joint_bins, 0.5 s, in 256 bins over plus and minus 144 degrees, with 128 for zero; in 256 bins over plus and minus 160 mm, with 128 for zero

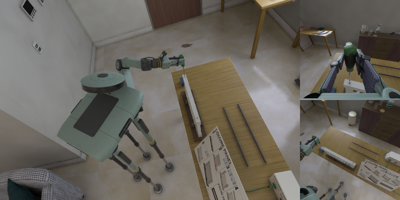R joints -45 106 38 133 100 75 -60, 582 -247 1234, 70 -63 -34, -67 -75 1, 32. Torso joints 615. Base. Camera -255 -758 2170, 40 47 -79, 47 -84 -26

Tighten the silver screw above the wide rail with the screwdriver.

128 128 128 128 128 128 127 0 128 128 128 128
